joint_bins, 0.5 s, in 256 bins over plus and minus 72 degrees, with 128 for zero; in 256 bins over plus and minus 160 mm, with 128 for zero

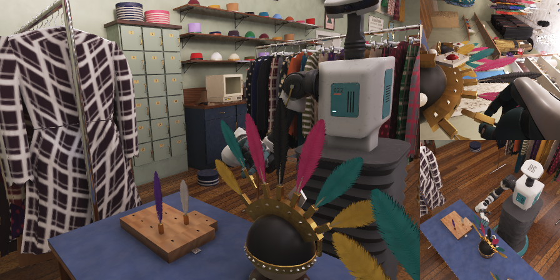R joints 1 24 117 -96 40 80, 470 -105 260, 88 23 -41, 2 85 52, 2, tips 16 34 124, 16 57 125, 7 44 65, -10 41 58, -22 41 52. Torso joints 332. Base. Camera 1060 317 506, -71 -67 -21, -68 74 -5

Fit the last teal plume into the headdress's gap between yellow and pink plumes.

132 115 122 119 129 127 2 128 128 128 128 128 128 128 128 128 128 128 128 128 128 128 128 128 128 128
